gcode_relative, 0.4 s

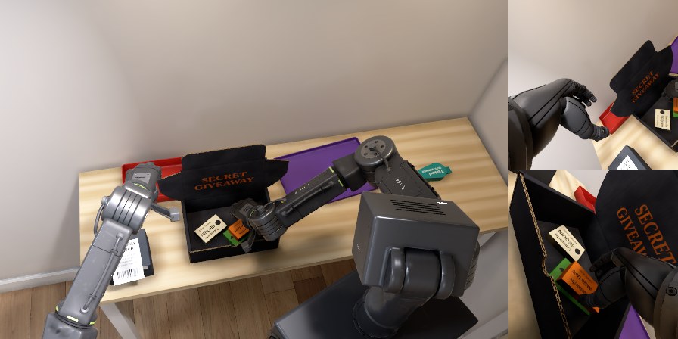R 497 -59 858, 7 -16 -98, 98 20 3, 45, tips 13 11 105, 18 69 106, 3 69 106, -10 64 102, -23 65 92. L 533 154 1164, 17 -12 -98, -82 53 -21, 50, tips 13 -8 105, 18 -70 106, 3 -70 105, -10 -70 102, -23 -75 91. Base. Camera -7 291 2054, 45 -33 -83, -54 -84 4

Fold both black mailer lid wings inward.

T1 G91 G1 X-6.4 Y-18.3 Z52.1 A9.2 B1.0 C-0.2 S51.2
T1 M100 (thumb) -1.1 -2.6 0.0
T1 M100 (index) 0.0 1.7 0.0
T1 M100 (middle) 0.0 1.2 0.0
T1 M100 (ring) 0.0 5.9 0.0
T1 M100 (little) 0.0 5.9 0.1
T2 G91 G1 X0.0 Y0.0 Z0.0 A0.0 B0.0 C0.0 S25.1
T2 M100 (thumb) -0.1 -8.5 0.0
T2 M100 (index) 0.0 7.4 0.1
T2 M100 (middle) 0.0 7.1 0.1
T2 M100 (ring) 0.0 6.7 0.0
T2 M100 (little) -0.1 11.2 0.2
